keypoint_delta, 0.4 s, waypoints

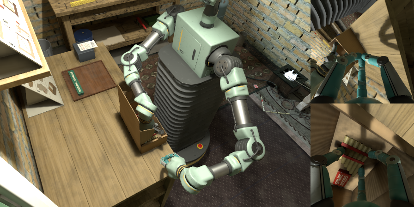R 17 1031 578, 0 100 0, -88 -1 -47, 60, tips 0 -55 147, 27 9 146, -28 13 147. L 119 967 417, -33 71 62, 33 71 -62, 0, tips 0 6 146, 6 -5 147, -7 -5 147. Base. Camera 1860, 6 79 61, 100 -7 0

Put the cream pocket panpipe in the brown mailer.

R498468507494499497507499503t500510500i500500501m501499500 L500500500502503497499497502t500496499i496503497m506503497 B500500500
